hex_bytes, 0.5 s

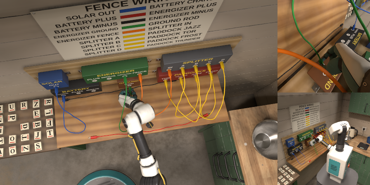R -45 1188 340, 11 54 83, -92 38 -12, 0, tips 15 37 123, 17 59 125, 7 45 63, -10 43 55, -22 42 51. Base. Camera 1293, 0 96 27, 100 0 0

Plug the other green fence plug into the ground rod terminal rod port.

7B380885F800800800FFF81A8A079C8177697A780080080080280280C800800800800800800
